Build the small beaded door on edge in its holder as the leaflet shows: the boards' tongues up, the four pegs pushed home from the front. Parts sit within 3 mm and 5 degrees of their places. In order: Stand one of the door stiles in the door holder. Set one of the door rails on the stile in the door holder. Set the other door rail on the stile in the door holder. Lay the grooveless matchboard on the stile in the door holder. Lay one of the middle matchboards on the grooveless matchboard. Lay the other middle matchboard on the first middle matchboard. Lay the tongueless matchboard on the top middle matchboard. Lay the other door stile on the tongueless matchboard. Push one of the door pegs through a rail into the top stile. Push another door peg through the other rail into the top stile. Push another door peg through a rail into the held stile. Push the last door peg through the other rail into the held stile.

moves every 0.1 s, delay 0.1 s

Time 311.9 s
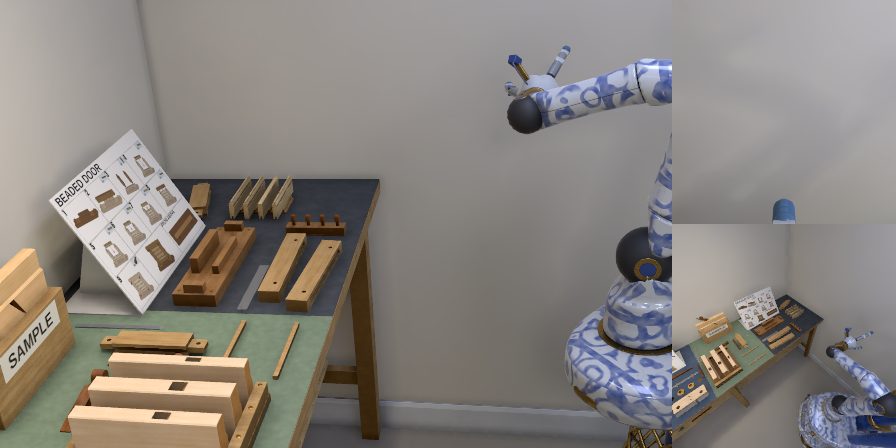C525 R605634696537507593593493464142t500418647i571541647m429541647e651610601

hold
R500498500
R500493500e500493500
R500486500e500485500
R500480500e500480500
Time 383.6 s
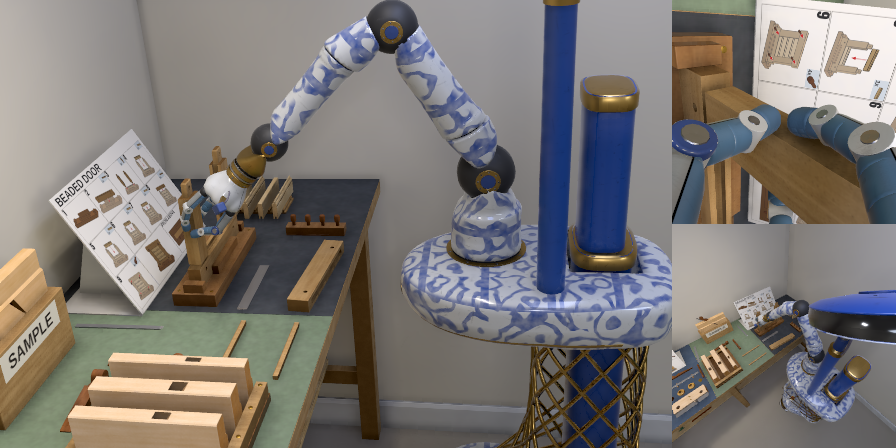C525 R412679646428569504442437552031t500489647i508506647m457522647e519584639

R500504500
Rt500499499i500498500
R500499500i501496500
Rt500498498i500495499
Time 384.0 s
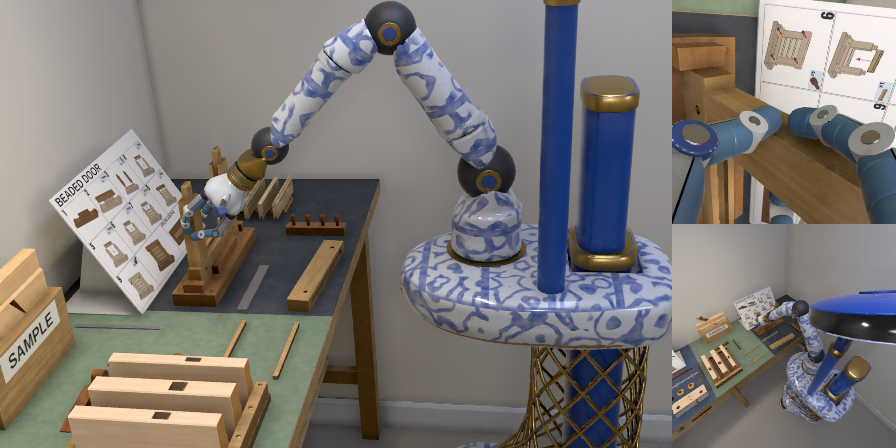C525 R412681646428569504443437552031t500489647i509506647m457522647e518584639

Ri499496499
R500501500t500502498i497499499
Rt500505498i496502499
hold
Rt500492500i506503500m489506500
Rt500491499i507502500m485508500
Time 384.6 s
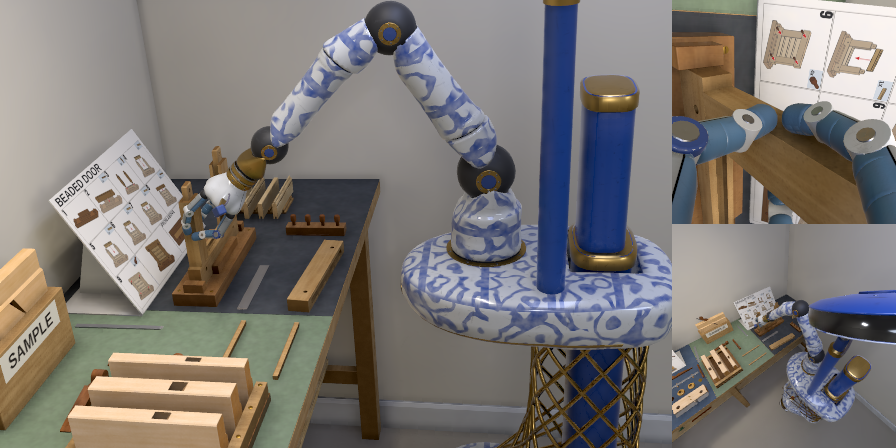C525 R412680646428569504443437552030t500486646i509503646m458521647e518584639

Rt500492497i508501499m485508499
Rt500496500i507504500m485509498
Rt500500501i503504500m494506499
Rt500501502i500504501m500503500
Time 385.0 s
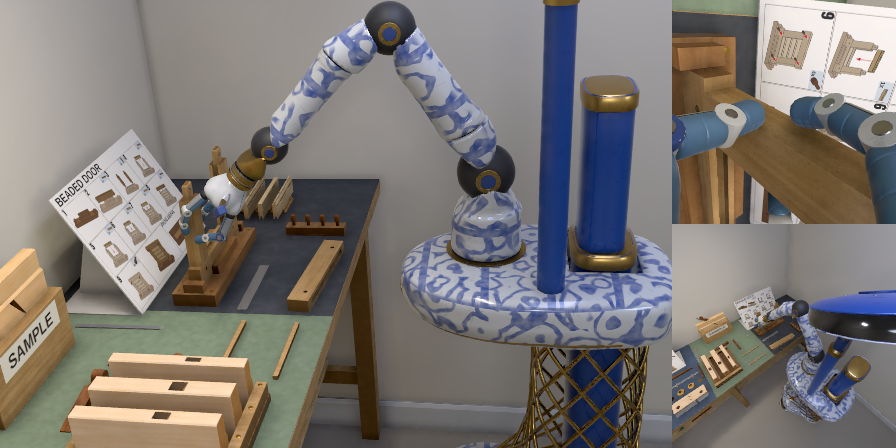C525 R412681646428569504442437552057t500477645i518506646m440531646e518584639

hold
Rt500501501i499502501m503500501
hold
hold
Rm501500500
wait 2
R501499499
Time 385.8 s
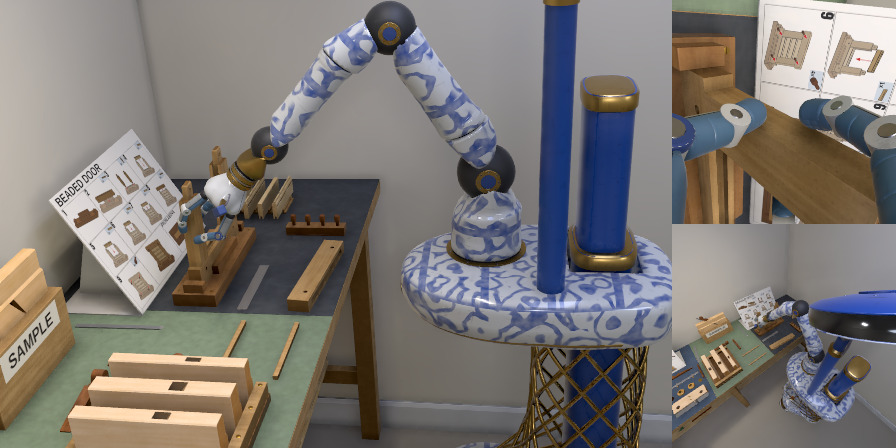C525 R412681646428569504442437552055t500479646i517510647m443533647e518584639

R503498498
R507493497
R513487497501499500500
R522480500504496499500
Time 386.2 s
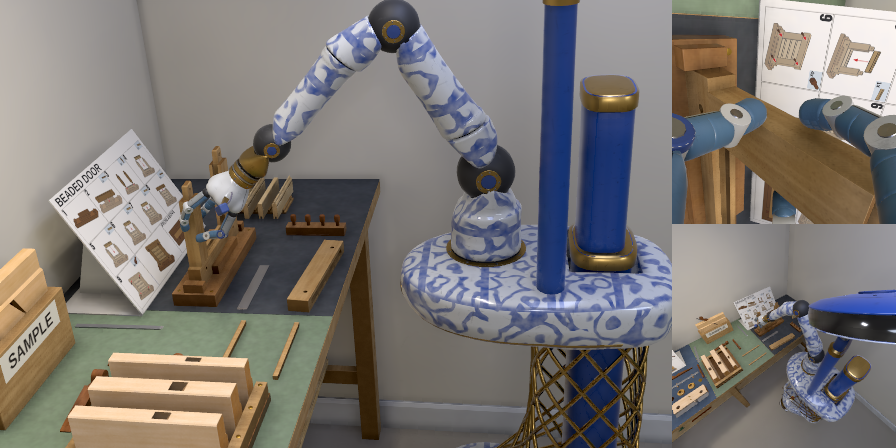C525 R414678645428569504442437552055t500479646i517510647m443533647e520583638

R531475503508493497500
R537475509512488494500
R541480517515485491500
R540491529515483488500
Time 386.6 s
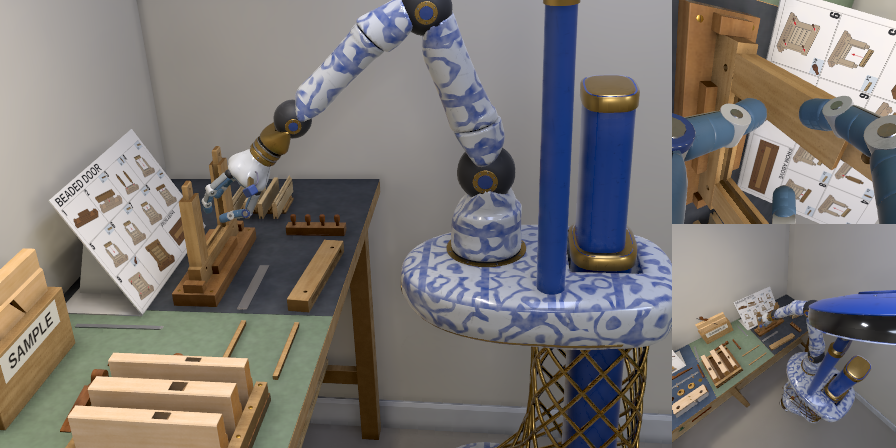C525 R429668647432573505433435534055t500479646i517510647m443533647e535577640

R536504535513482486500
R530516540509482485500
R524523542504482485500
R519527542500482487500e487509534
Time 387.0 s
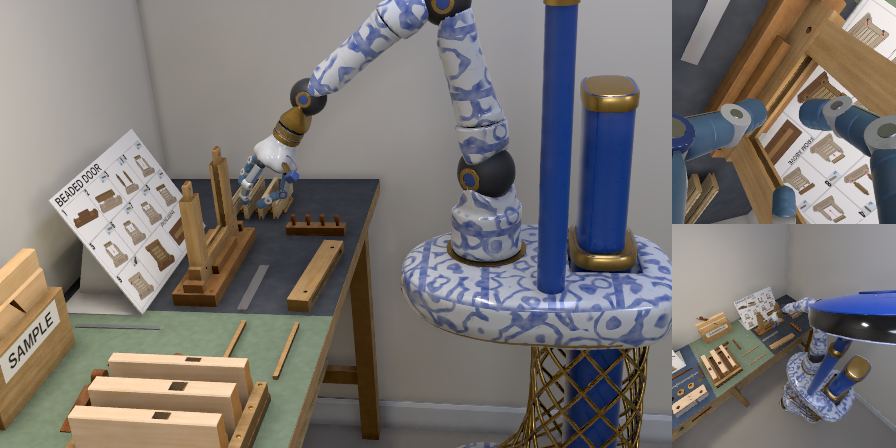C525 R444672662447585502415447504055t500479646i517510647m443533647e545575647

R514528539498483490500
R509523529497487494500
R505516519497492497500
R503507509498496498500
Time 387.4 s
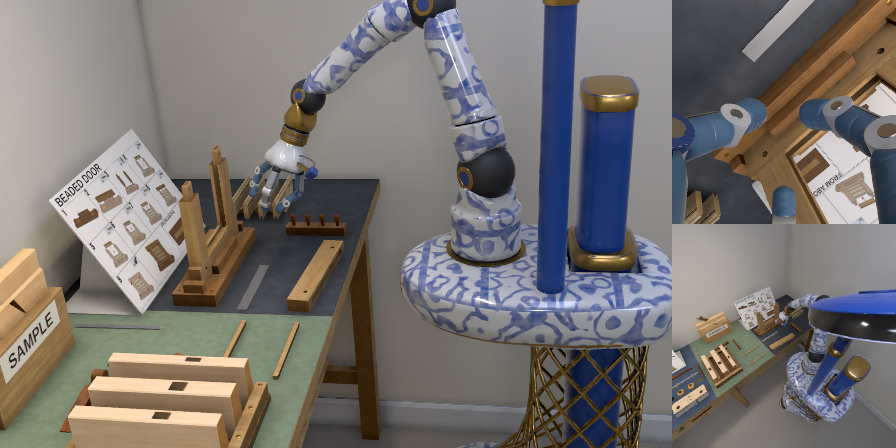C525 R451684677460591487411458485055t500479646i517510647m443533647e539580665

R501502503
hold
hold
B500499500
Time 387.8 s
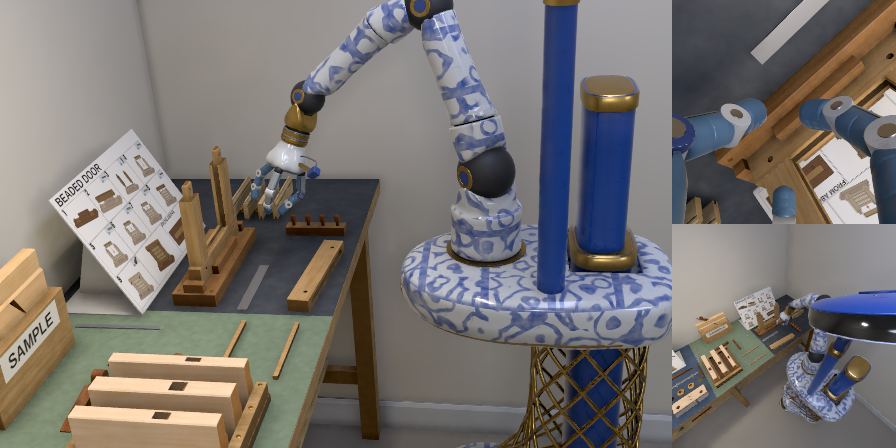C525 R451685678461591486410459484055t500479646i517510647m443533647e539581666

B504493500
B511481500
R499501502500500500500 B517469500
B522459499
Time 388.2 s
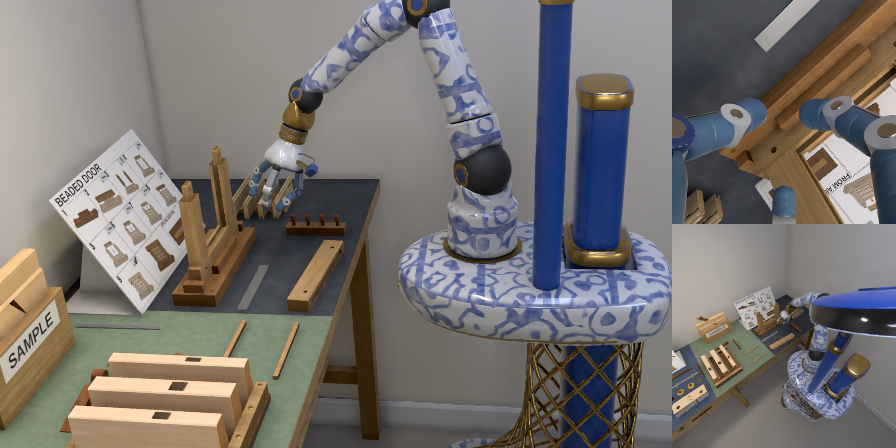C525 R448685686460591487410459484055t500479646i517510647m443533647e536581674

B526452499
B527451499
B526452499
B523457500
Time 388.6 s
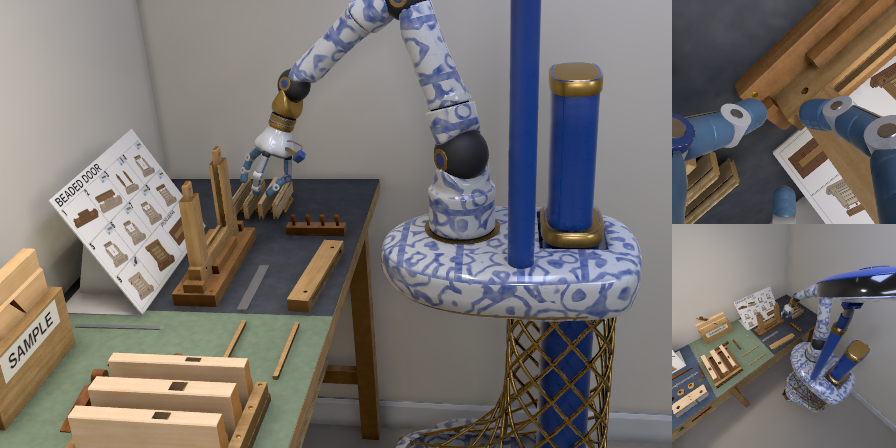C525 R441685710460591487410459485055t500479646i517510647m443533647e528581697

B518467500
B512478500
hold
hold
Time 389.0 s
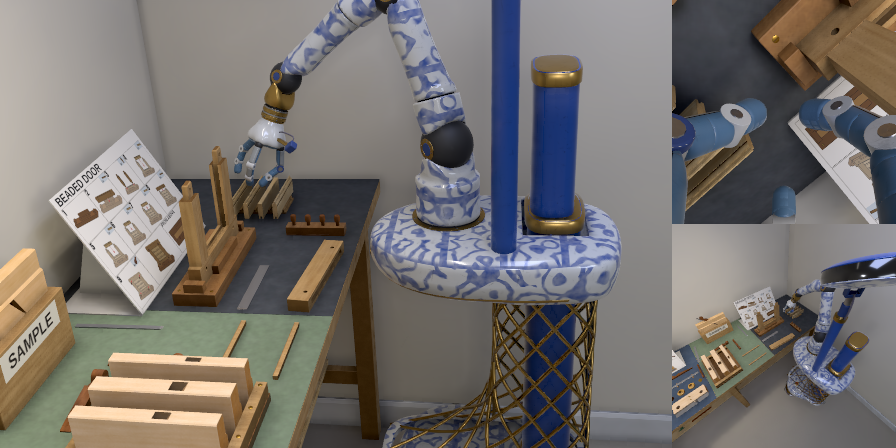C525 R437685721461591486410459485055t500479646i517510647m443533647e525581708

hold
hold
hold
hold
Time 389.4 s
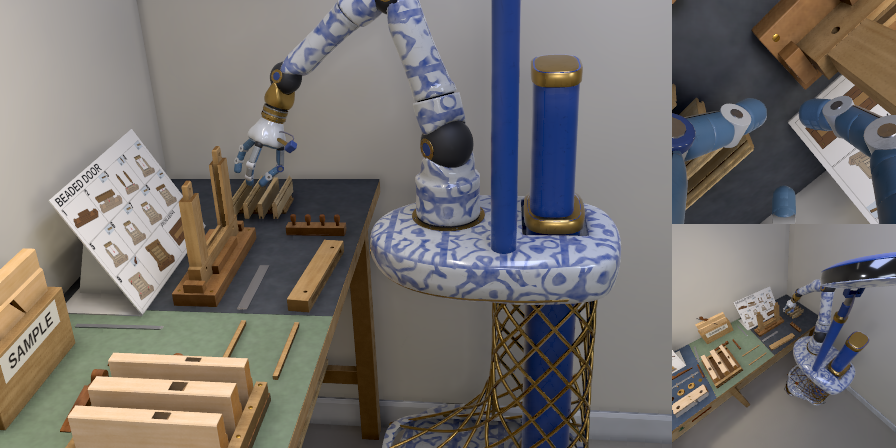C525 R437685720460591487410459485055t500479646i517510647m443533647e525581708

R500499500
hold
hold
R500500501t500498500i502501500
R498501508502496498500t500496500i505503500m505497500
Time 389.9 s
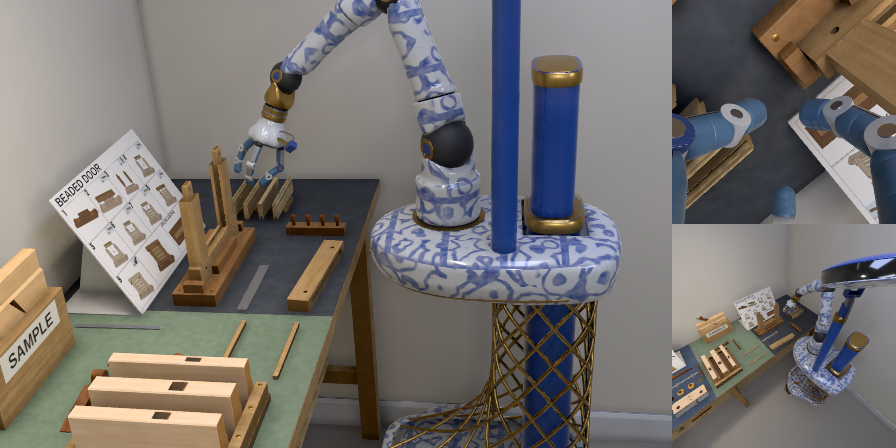C525 R437685720460591487410459484055t500479646i517510647m443533647e525581708

R496503518505492496500m510494500
R493505532508486493500m510494500
R491507543510481491500m510494500
R489509550511478489500m510494500
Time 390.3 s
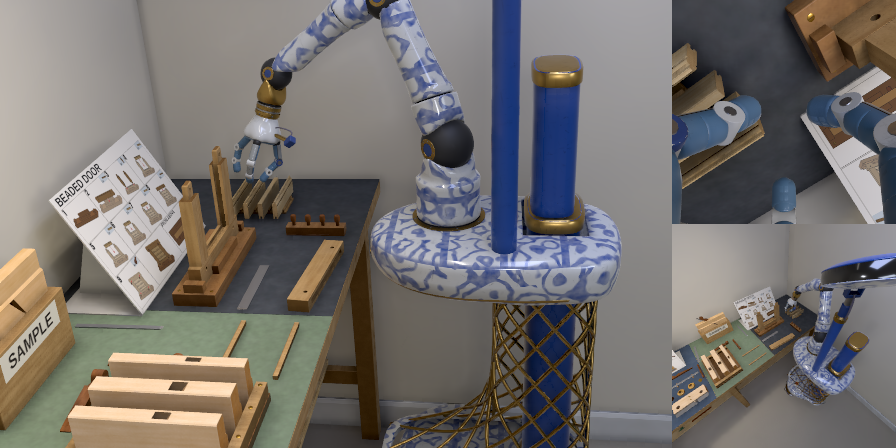C525 R436686731470595489411468467054t500475647i521513647m453527647e521584712

R488511553511476487500m510494500
R489513551510476487500m510494500
R490515546509478488500m511494500
R493513534507483491500m511494500
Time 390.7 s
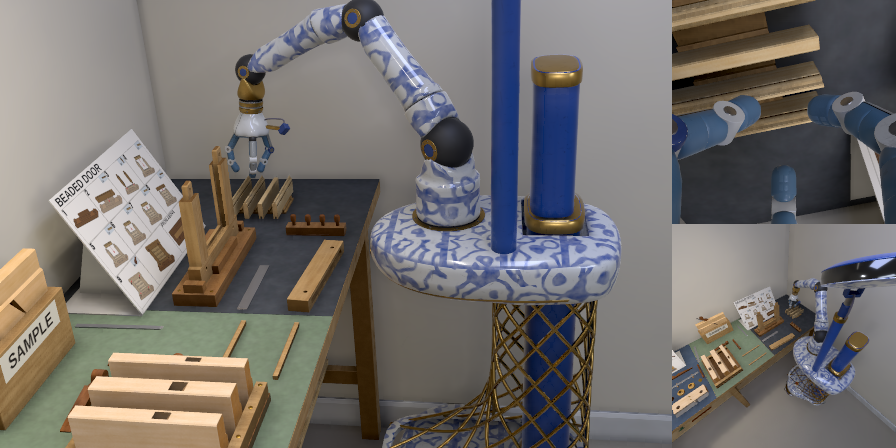C525 R432692755494600496428493431044t500475647i522513647m466519647e505602725

R495510522504489494500m511494500
R498505510502495497500t500502500i498499499m501499500
Rt500506498i492495497m504497498
Rt500500501i500500499m504498500
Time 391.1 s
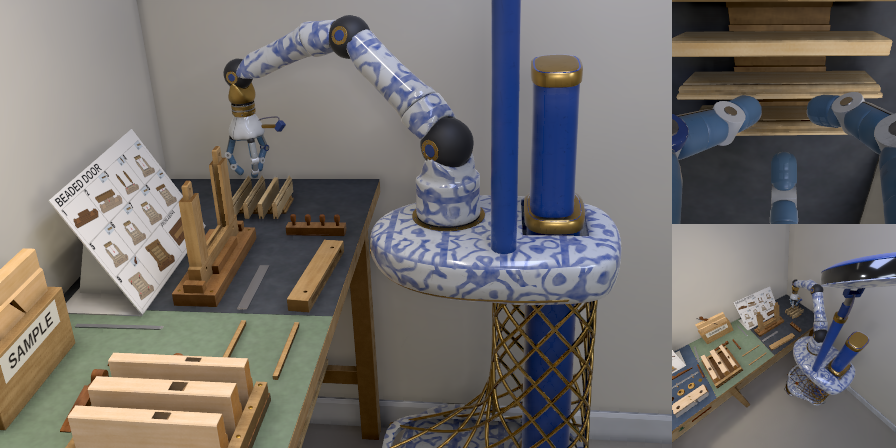C525 R431695761501600499435500424037t500476646i521512647m473515647e500608728

Rt500498500i502501500m505497500
R499500500t500501501i500500501m500500501
R500504500t500504500m504498500
R501509501m504498500
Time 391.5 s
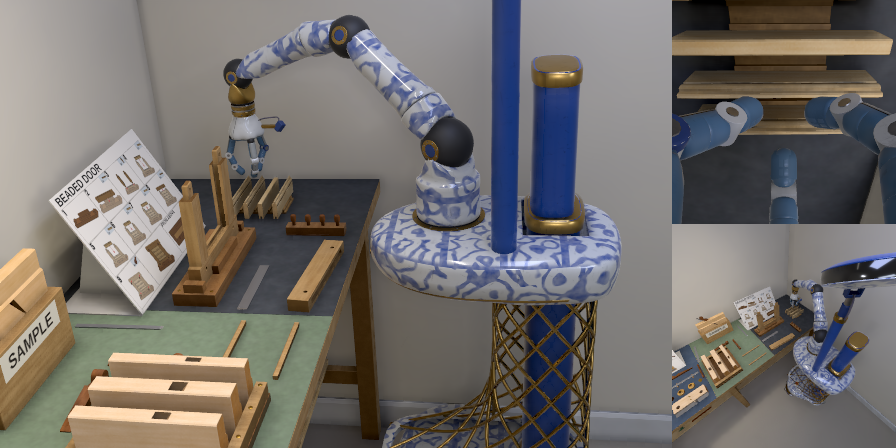C525 R431695761500600500435500424032t500478647i519511646m477513647e500608727

R501515501501499501500
R501521501t500501500i499499500
R501521501t500505498i494497498m505497498
R501518500t500501500i499500500m501499500
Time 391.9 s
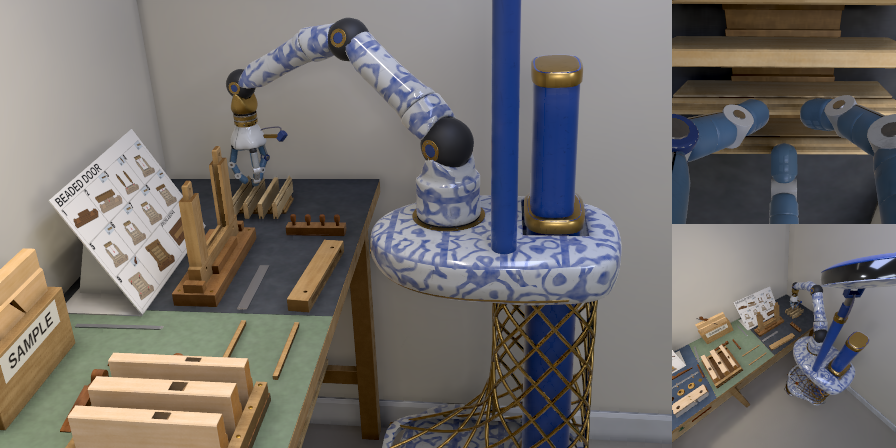C525 R431704762500600500436500424023t500482646i516509646m482510646e499610729

R501515500t500498500m501499500
R500513500t500497501i503501501
R500510500
R500506500
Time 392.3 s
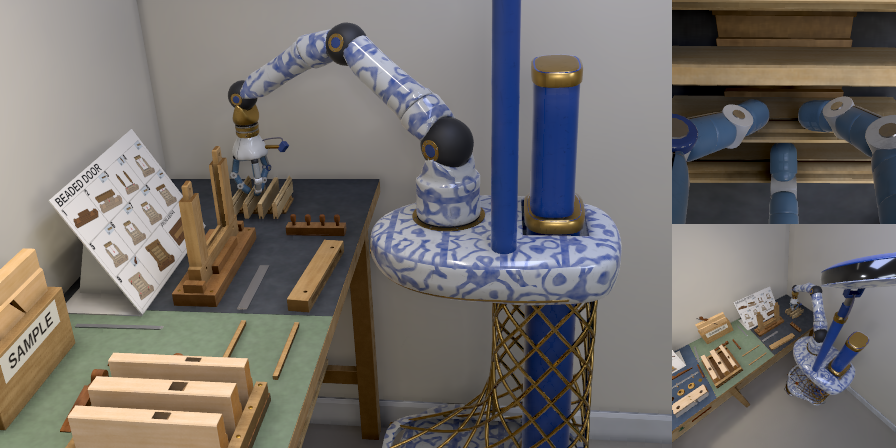C525 R431709762500600500436500423023t500480646i517510646m483510646e498612730

hold
hold
R500500500
hold
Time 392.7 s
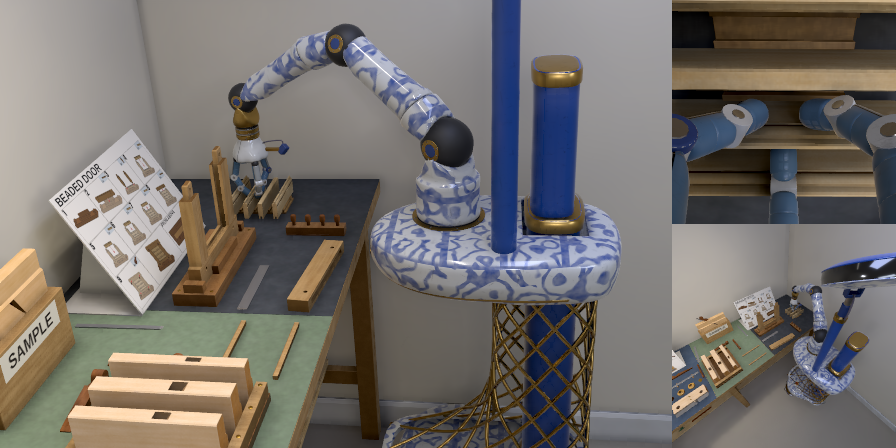C525 R431710762500600501436500424024t500480647i517510646m483510646e498613730

hold
hold
hold
hold
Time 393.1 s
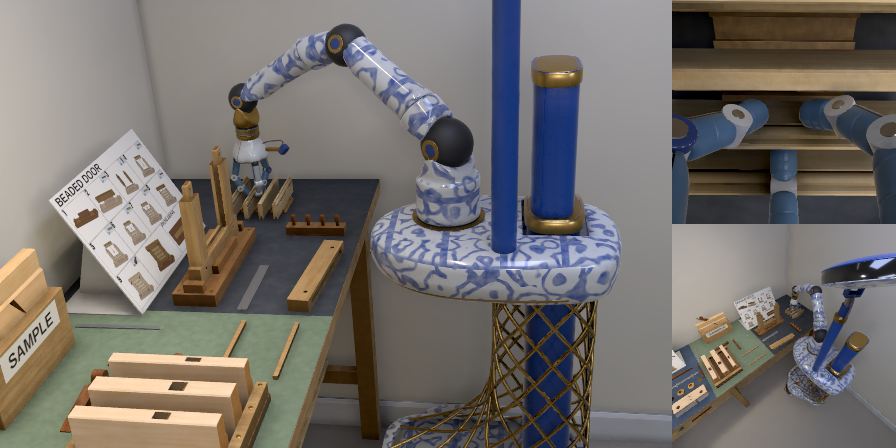C525 R431710762500600501436500424024t500480647i517510646m483510646e498613730

hold
hold
hold
hold
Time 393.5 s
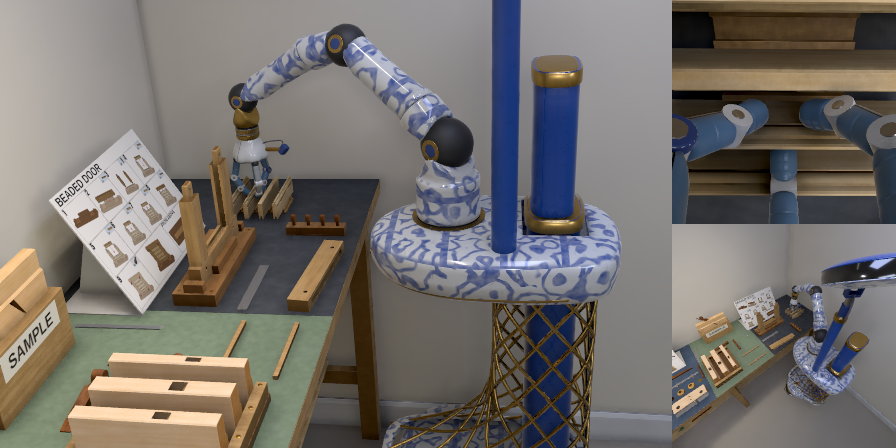C525 R431710762500600501436500424024t500480647i517510646m483510646e498613730

hold
hold
hold
Rm506497501
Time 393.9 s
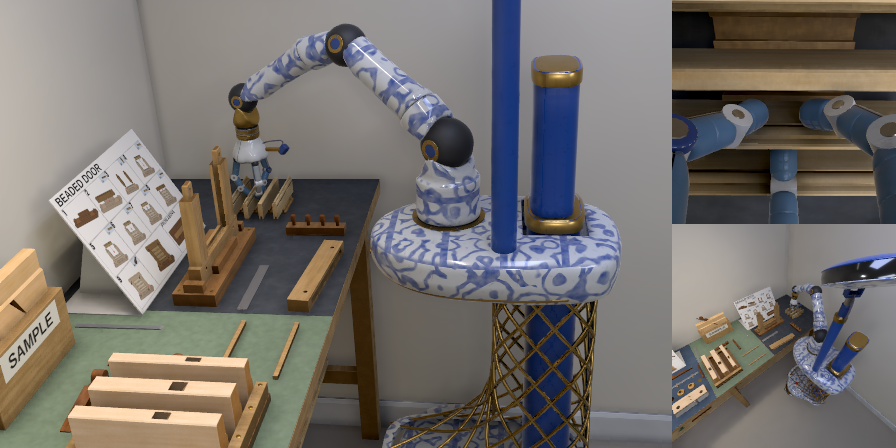C525 R431710762500600501436500424024t500480647i517510646m483510646e498613730

hold
Rm506497500
Rm506497500
Rm506497500
